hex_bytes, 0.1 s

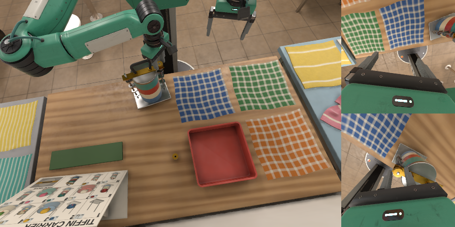R -83 533 433, 0 100 1, -58 1 -82, 35. L 170 433 470, -1 100 0, -98 -1 22, 110. Base. Camera 763, -6 93 36, 100 6 0

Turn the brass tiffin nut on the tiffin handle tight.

8037FC8008008008009F77FF7FB801800800800000800800800
